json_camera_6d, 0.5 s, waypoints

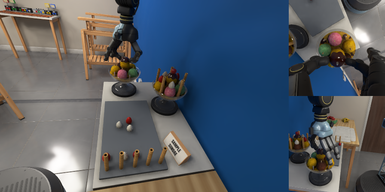R -100 -190 693, -11 80 59, -93 -29 22, 44, tips 0 -33 158, 30 99 175, 0 34 160, -30 99 175. Camera 462, 12 -80 -59
{"arm": {"position": [-0.100, -0.190, 0.693], "rotation": [-0.347, 0.524, -0.778, -0.931, -0.291, 0.219], "gripper": 0.044, "thumb": [0.000, -0.033, 0.158], "index": [0.030, 0.099, 0.175], "middle": [0.000, 0.034, 0.160], "ring": [-0.030, 0.099, 0.175]}}

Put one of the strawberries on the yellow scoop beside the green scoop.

{"arm": {"position": [-0.099, -0.198, 0.688], "rotation": [-0.347, 0.524, -0.778, -0.931, -0.291, 0.219], "gripper": 0.050, "thumb": [0.000, -0.038, 0.159], "index": [0.030, 0.115, 0.166], "middle": [0.000, 0.035, 0.162], "ring": [-0.030, 0.115, 0.166]}}
